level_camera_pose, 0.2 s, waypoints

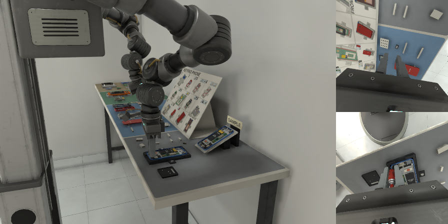R -58 389 801, 0 100 0, -23 0 97, 15. L -95 297 1141, 32 94 15, -90 35 -26, 22. Base. Camera 430, 0 29 96, 100 0 0
R485597450500600500477500597015 L476574535532594515410535474022 B500500500

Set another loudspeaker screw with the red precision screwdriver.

R485597450501600500486500599000
